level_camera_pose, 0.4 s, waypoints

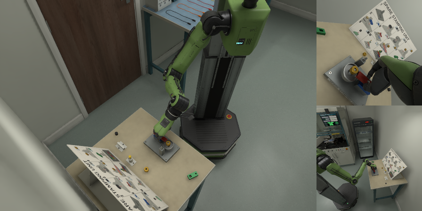R -12 1004 583, -22 96 15, -62 -2 -79, 5, tips 18 32 124, 19 59 125, 6 45 63, -10 43 56. Camera 1075, -2 79 61, 100 2 0
R497751396478596515438498421005t500500500i500500500m500500500r500500500

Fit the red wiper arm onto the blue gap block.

R497754396478596515439499421000t501520493i500481492r500499501
